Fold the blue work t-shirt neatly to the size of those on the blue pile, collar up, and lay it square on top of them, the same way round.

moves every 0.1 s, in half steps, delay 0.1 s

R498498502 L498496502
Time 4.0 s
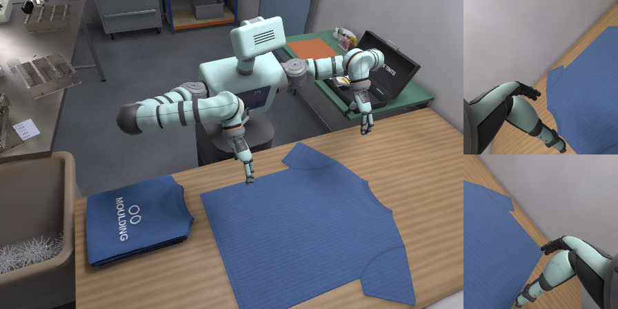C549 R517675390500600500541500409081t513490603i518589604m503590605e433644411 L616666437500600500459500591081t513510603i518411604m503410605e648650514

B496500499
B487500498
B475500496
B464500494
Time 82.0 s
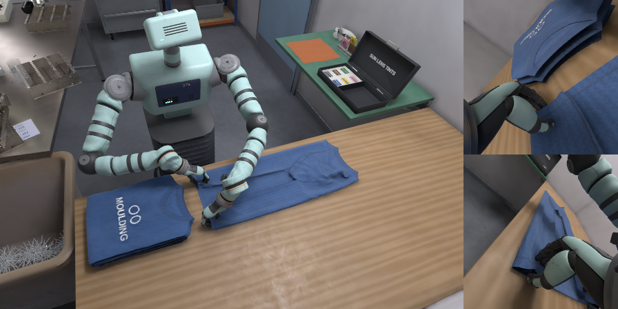C549 R476743426506600500600494508026t513519604i518558605m503558605e378709422 L492743382505600503584494553023t513480605i518445606m504443605e534692460

R504502501t500504500i500495500m500496500 L505500507t500495500i500506500m500505500
R507502503t500504500i500494500m500495500 L505502505t500495500i500507500m500505500
R506502501t500504500i500494500m500495500 L505502505t500494500i500507500m500505500
R504502501t500505500i500494500m500496501 L505502507t500494500i500507500m500505500
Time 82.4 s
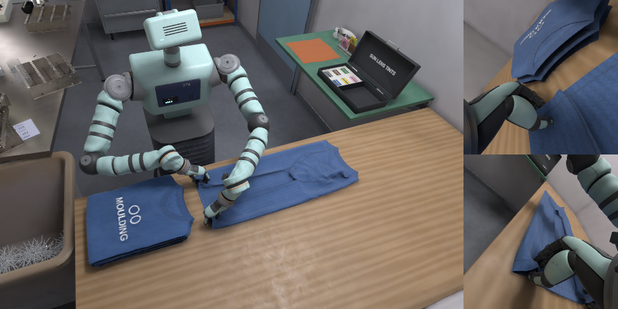C549 R478743426506600500600494508017t513523605i518552606m503552605e380709421 L493743383505600503584494553012t513475605i518451606m504449605e536693461

R505504503t500505500i500494500m500496501 L507502507t500494500i500508499m500505500
R505504503t500506499i500493499m500495500 L507502505t500493500i500508498m500505500
R504502501t500506500i500493499m500495500 L505502505t500493500m500506500
Rt501506500i500493499m500495500 Lt500497499i499504499m500506499
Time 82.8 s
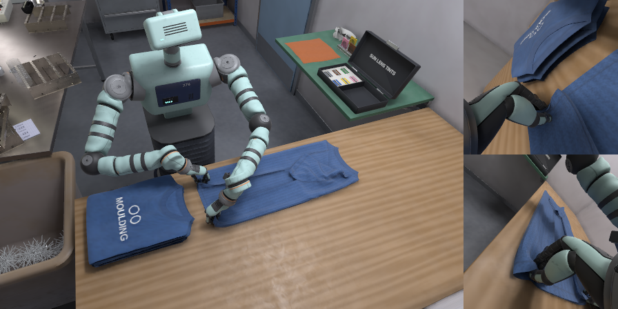C549 R479743427506600500600494508007t512527605i518546606m503547605e381709421 L494743384505600503584494553002t513470606i519457606m504453606e537693461

Rt501506500i500494499m500495500 Lm500507499
R500504502t501508499i500494498m500495500
Rt501506499i500495498m500495500 Lt502480493i498512495m500506496
Rt501512497i499493498m500497499 Lt504466485i497520490m501510493
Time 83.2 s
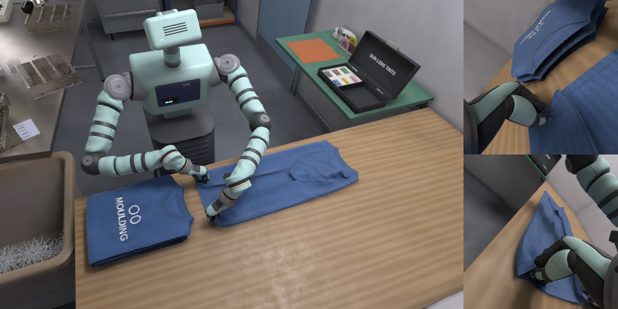C549 R479742427506600500600494508001t512529606i518542605m503543606e381709421 L495743384505600503584494553001t512471605i518458605m503457607e538693462

Rt503526489i497485493m501493496 Lt507457475i497526484m501513491
Rt506538479i496477487m501489493
Rt507540476i496475485m501488493
hold
Rt507538477 L500504502
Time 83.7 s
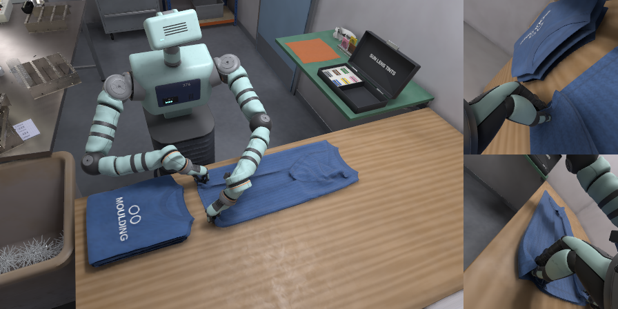C549 R479743427505600500600495508000t511532605i518541605m504541605e381709421 L495743384505600503584494553000t512469605i518458606m504457605e538693462

Ri496475485
hold
hold
Rt508538477i496476485m501488493
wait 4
R502492502500500502500 L503492504498500502500
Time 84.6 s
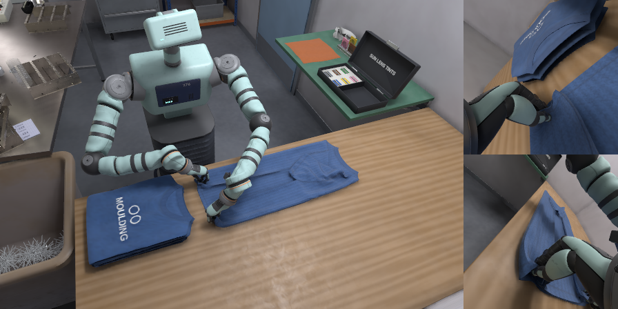C549 R479743427505600500600495508000t510533605i518538604m504541605e381709421 L495743384505600503584494553000t512469605i518458606m504457605e538693462

R507480503501500504500 L507480505497500505500
R509468504501500506500t508538477 L509468506497500507500
R511460506501502508500m501487493 L512460508496500509500
R514456508499500508500 L514454510494500509500
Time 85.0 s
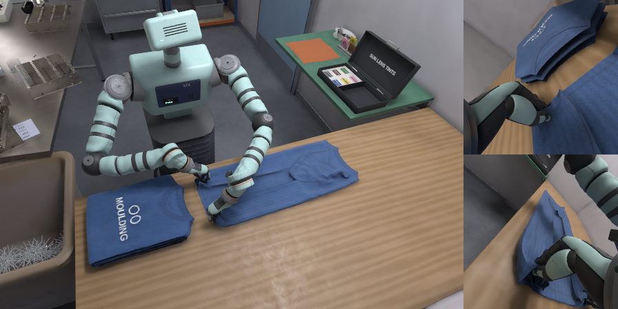C549 R480739427503600500600497508000t510533604i518538604m504542605e384706419 L496739384502600501584498553000t513469605i518458606m504457605e541692463

R516452507499500508500 L516452511496500509500
R518448509500500510500 L518448511496500511500
R522446510500500510500 L522446510494500511500
R526442510500500510500 L526442512492500512500
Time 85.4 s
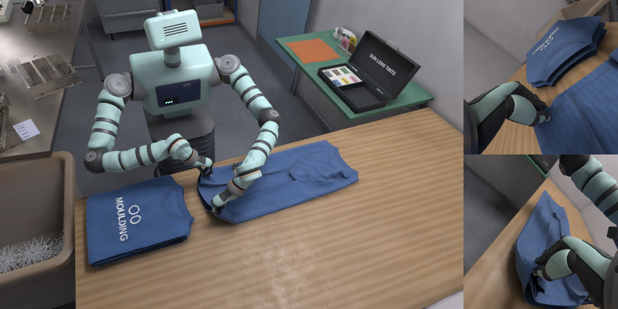C549 R483729428496600500600504508000t510534604i518538604m503542605e391696415 L499729386495600497584506553000t513469605i518458606m504457605e547690466

R528438511500500510500 L529440513492500512500
R531438513498500511500 L529440515492500512500
R531440513498500511500 L529440515492500514500
R531444515500500510500 L531442515492500514500
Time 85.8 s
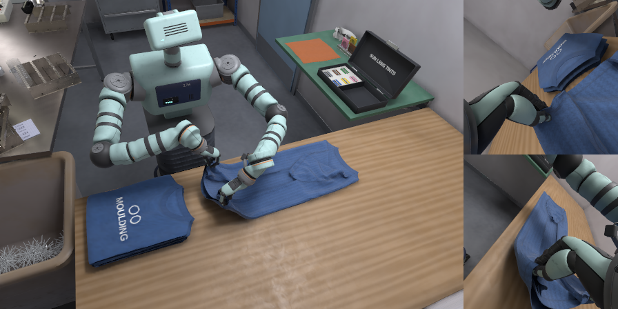C549 R489716430488599499599512507000t510534604i518538604m503542605e402683412 L505716388486599491583516553000t512469605i518458605m504457605e554687471

R531446515500500510500 L531446515494500511500
R531450513500500510500 L531452515494500511500
R531454513499500508500 L531456515494500511500
R529458513499500506500 L529460513494500511500
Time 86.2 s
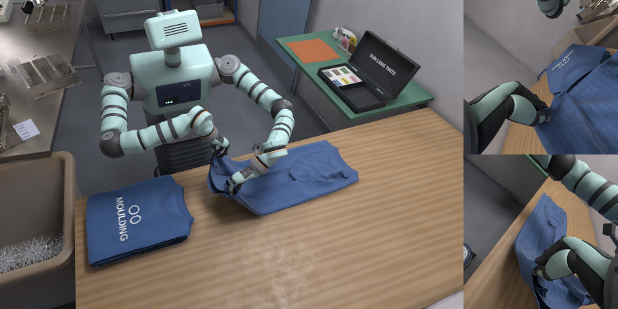C549 R496705432479598499598521507000t510534604i518538604m503542605e413671413 L512705391477596486581527552000t512468605i518458605m504457605e559685476

R524462512497500507500 L524462512494500509500
R522468508497500507500 L522468510493500507500e512492512
R518474509499500504500 L518474511495500507500
R509484504500500502500 L509484506
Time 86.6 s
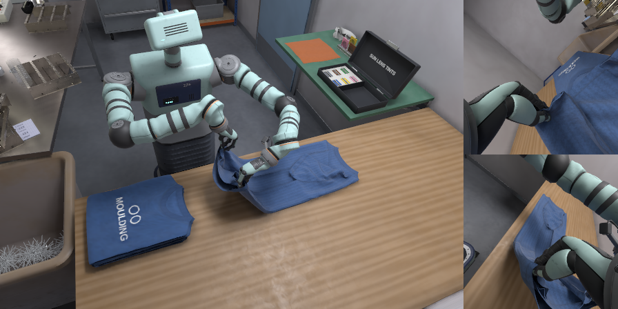C549 R503697435474596498596526507000t510534604i518538604m503542605e422663416 L519697393470593481579536550000t512468605i518459605m504457605e563684480

hold
hold
hold
hold
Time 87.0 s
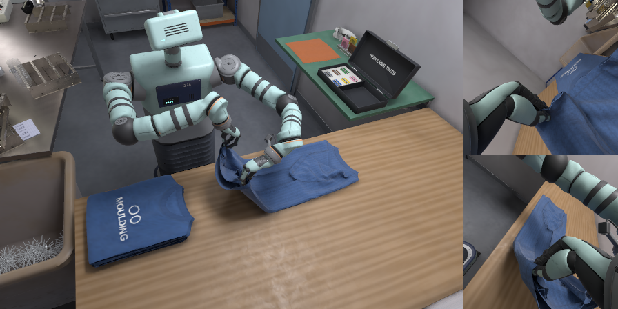C549 R504695435473596499596527507000t510534604i518538604m503542605e424661417 L520695393468593480578537550000t512468605i518459605m504457605e564684481

hold
R496498503
L496496503
hold
R496496501
hold
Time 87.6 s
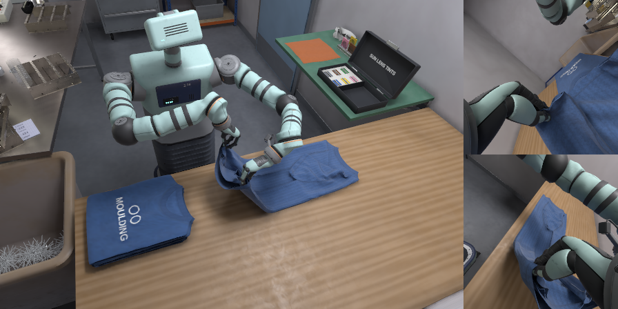C549 R504696435473596499596527507000t510534604i518538604m503542605e424661417 L520695393468593480578537550000t512468605i518459605m504457605e564684481

hold
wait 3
R496496511 L499496496
R493496519500500502500 L504496487498500502500
R492496526e507502503 L509496480
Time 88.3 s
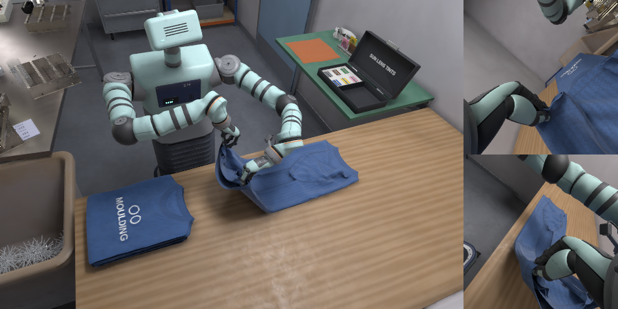C549 R504695436473596499596528507000t510534604i518538604m503542605e424661417 L520695393468593480578538550000t512468605i518459605m504457605e564684480

R492496532498500502500e507502503 L510496478
R490496534 L512494476498500500500
R490496536498500502500 L512496474
R490494536 L512494474498500500500t507460476
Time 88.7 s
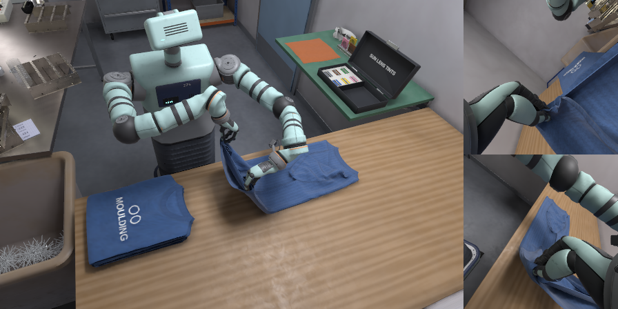C549 R502695443471596498595529507000t510534604i518537604m503542605e425660417 L523695387467592479578539549000t512468605i518459605m504457605e560683476

R492494534500500502500 L512494476498500502500
R493496528 L509494480
R492496522500500502500 L507496484498500500500
R494496513
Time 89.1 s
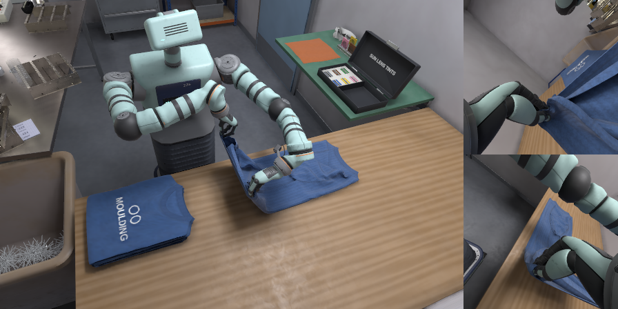C549 R501695449470595498595530507000t510534604i518537604m503542605e426657418 L526695381465591479577541549000t511468605i518459605m504457605e555681471

hold
hold
Li496525485
hold
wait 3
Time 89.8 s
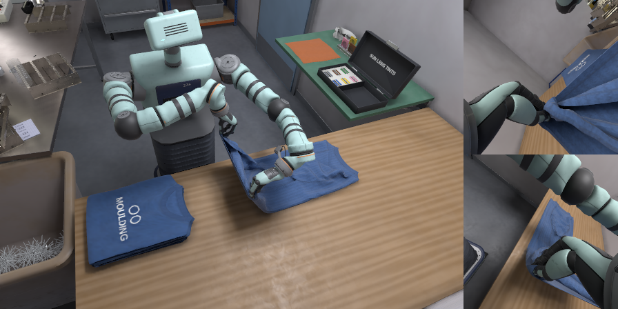C549 R501695450469595498595531507000t510534604i518537604m503542605e426657419 L527695381465591479577541549000t511468605i518459605m504457605e554680470

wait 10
R495500493 L489498508500498498500
R495502483500500498500 L482502515501498496500
R493504475499500496500 L477504518501500494500
R491506473501498496500 L473504519503500495500
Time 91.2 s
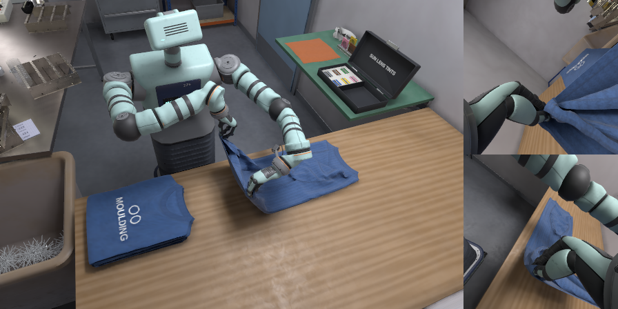C549 R501695448470595498595530507000t510534604i518537604m503542605e425658418 L525696383467592479578539550000t511468605i518459605m504457605e556681471

R491510471501500494500 L473508519503500495500
R490512469499500494500 L471512519503500493500
R486514470499500494500 L469516518505500493500
R483518473499500494500 L468516514505500493500
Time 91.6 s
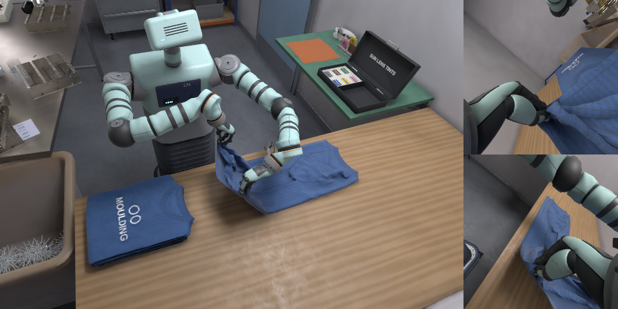C549 R499698441474596498596526508000t510534604i518537604m503542605e421662416 L519699386472594481579534551000t511468605i518459605m504457605e558683474

R479522475501500492500 L467520510504500491500
R478526478501500492500 L467524506506500491500
R474532480501500492500 L466530504506500491500
R472538481500500490500 L466536502506500491500
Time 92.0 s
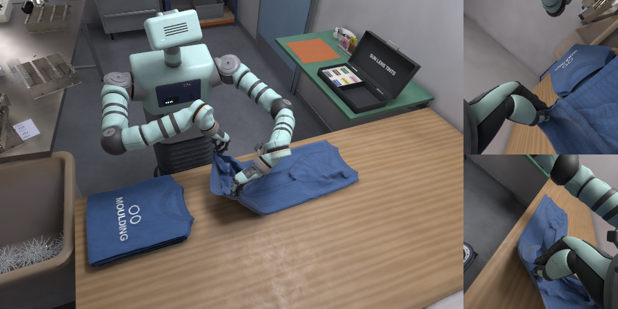C549 R495704435479598498598521508000t510534604i518537604m503542605e414669413 L513704388478596485581527552000t511468605i518459605m504457605e558684474

R471542483500500488500 L465542498506500489500
R471544485500500490500e453564498 L465544496506500489500
R471546487500500490500e456562502 L467546496506500491500
R472546489500500490500e454556506 L468544493506500491500
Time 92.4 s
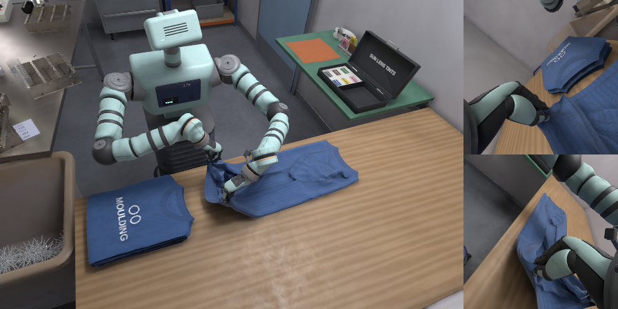C549 R489714431488599499599512508000t510534604i518537604m503542605e404681412 L506715387485598490583518553000t511467605i518459605m504457605e555686471

R472544489501500492500 L472542491506500491500
R472542491501500492500 L472542493504500491500
R475540494501500492500 L475540494504500491500
R477538494501500494500 L477538494504500491500
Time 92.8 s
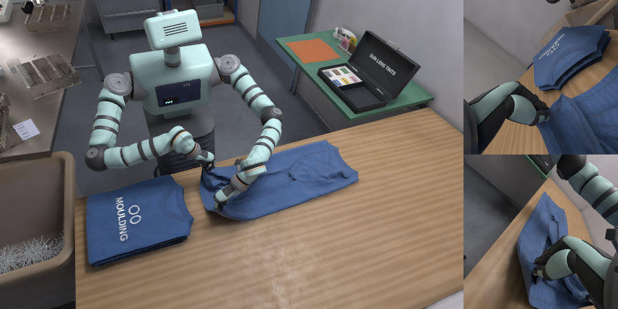C549 R484725429495600499600505508000t510534604i518537604m503542605e393692413 L500725385492600495584510554000t511467605i518459605m504457605e549689467

R481534495501500494500 L481534493503500493500
R485532497501500494500 L485530497503500493500
R487528498499500496500 L487526498505500493500
R489524498499500496500 L489524498505500493500
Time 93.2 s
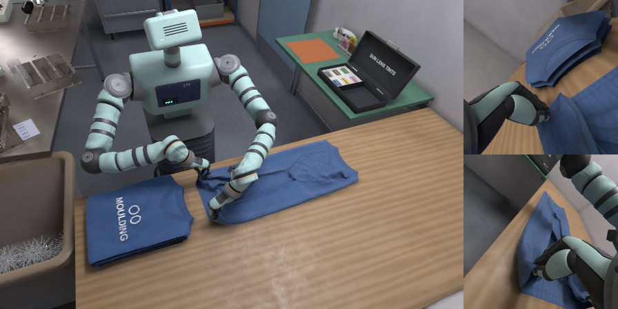C549 R480733427500600500600500508000t510534604i518537604m503542605e386700416 L496733384497600498584503554000t511467605i518460605m504457605e543691464

R491522497499500496500 L492522499503500493500
R492520499501500496500 L492518499501500494500e484498491
R494516501 L494514501501500496500
R496512501500500498500 L496510501503500495500
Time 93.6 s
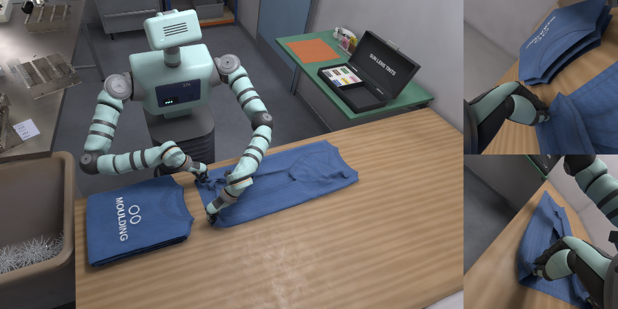C549 R478738427503600501600497508000t510534604i518537604m503542605e382704419 L494738383502600500584498554000t511467605i518460605m504457605e539692462

R498506500 L498506502
R498500502
hold
hold
